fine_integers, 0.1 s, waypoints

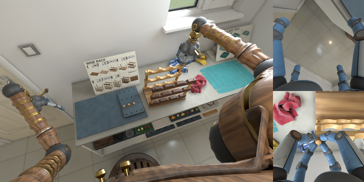R 670 -581 280, 0 0 -100, 74 68 0, 20, tips 0 -21 178, 20 0 177, 0 19 177, -19 0 177. L 638 479 125, 0 0 -100, 0 -100 0, 195, tips 0 110 179, 110 0 179, 0 -110 179, -110 0 179. Base. Head -18 56. Camera 104 -23 942, 53 -17 -83, -30 -95 0
66975,-58065,28014,-12633,-28752,1,1987,0,-2054,17753,1970,-31,17706,6,1893,17709,-1872,-16,17710,63786,47891,12477,-31404,8,30,19540,0,10976,17884,10971,3,17885,3,-10975,17884,-10981,4,17880,0,0,0,-3072,9788

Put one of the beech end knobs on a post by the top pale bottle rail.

66951,-58041,28308,-12638,-28742,28,2676,0,-2231,17727,2399,-33,17738,6,2344,17794,-2304,-18,17743,63794,47875,12499,-31412,7,14,19540,0,10976,17884,10971,3,17885,3,-10975,17884,-10981,4,17880,33,53,3,-3065,9789
